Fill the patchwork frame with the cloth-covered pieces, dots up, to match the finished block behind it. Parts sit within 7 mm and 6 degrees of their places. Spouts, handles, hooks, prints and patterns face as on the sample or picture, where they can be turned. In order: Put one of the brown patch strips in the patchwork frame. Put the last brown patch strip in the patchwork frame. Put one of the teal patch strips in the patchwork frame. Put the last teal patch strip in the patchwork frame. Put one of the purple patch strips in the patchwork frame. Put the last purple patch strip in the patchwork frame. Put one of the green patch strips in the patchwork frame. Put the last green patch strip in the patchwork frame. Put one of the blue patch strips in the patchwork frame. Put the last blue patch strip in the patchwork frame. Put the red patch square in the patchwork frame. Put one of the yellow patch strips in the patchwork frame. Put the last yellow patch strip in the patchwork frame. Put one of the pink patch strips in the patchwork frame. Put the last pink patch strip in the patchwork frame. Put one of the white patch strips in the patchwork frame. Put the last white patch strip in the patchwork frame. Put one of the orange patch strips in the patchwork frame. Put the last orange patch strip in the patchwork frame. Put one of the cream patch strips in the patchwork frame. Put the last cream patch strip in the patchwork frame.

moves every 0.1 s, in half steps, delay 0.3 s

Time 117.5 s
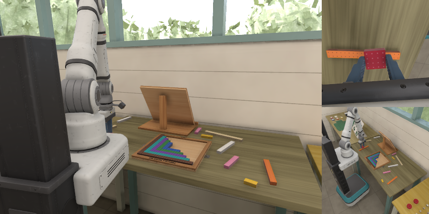C514 R436595500499600500481500402040e436447475

R608500478499508497500
R609500477501508498500
R609500477500508500500
R609500474498510499500
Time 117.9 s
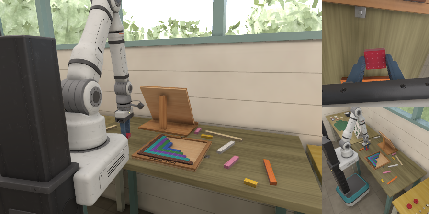C514 R458595497499600500474499403040e451447473

R609500474499510497500
R607502473499508497500
R606504470500508500500
R605504469500508500500
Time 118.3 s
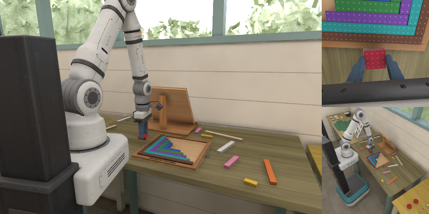C514 R481595492499600500468500405040e465448468

R594506471498510499500
R580508475498510499500
R556506483499508497500
R535504489
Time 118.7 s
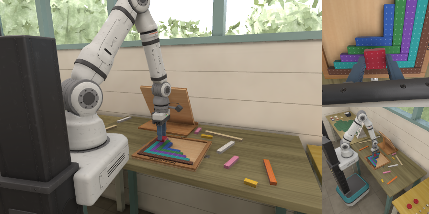C514 R502596486499600500462500407040e478450462

R515502495
R506500499500502500500
hold
hold
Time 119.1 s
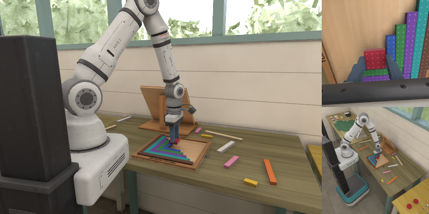C514 R515597482500600500457500410040e485453459

R500510500
R499520502
R499526502
R498524499
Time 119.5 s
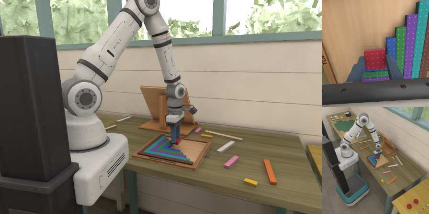C514 R515597482500600500456499410040e486453459

R498518499
R495514497
R492508497
R489504495
